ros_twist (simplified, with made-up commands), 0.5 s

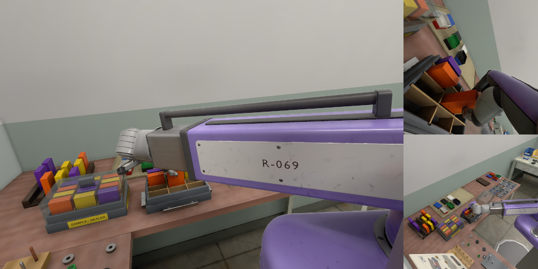R 485 409 111, 21 -48 -85, 98 15 16, 4, tips 14 28 122, 16 62 122, 7 33 76, -8 29 68, -17 31 61. Base. Camera -107 292 441, 95 2 -33, 0 -100 -5

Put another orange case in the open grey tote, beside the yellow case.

twist: {linear: {x: -0.002, y: -0.001, z: -0.038}, angular: {x: 0.01, y: 0.02, z: 0.02}}
gripper: {position: 0.000}
thumb: {thumb_x: -0.002, thumb_y: -0.003, thumb_z: 0.000}
index: {index_x: -0.001, index_y: 0.003, index_z: 0.000}
middle: {middle_x: 0.000, middle_y: 0.000, middle_z: 0.004}
ring: {ring_x: 0.000, ring_y: 0.000, ring_z: 0.004}
little: {little_x: 0.001, little_y: -0.001, little_z: 0.006}
cmd_vel: {linear: {x: 0.000, y: 0.000}, angular: {z: 0.000}}
